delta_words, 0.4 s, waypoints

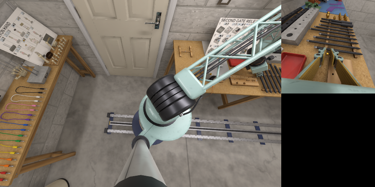R 1041 771 488, 76 65 -4, -4 0 -100, 19. Base. Head -45 69. Camera 1627, 0 93 36, 100 0 0

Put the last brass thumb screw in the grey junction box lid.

R down 3 tipaway 0 B500500500
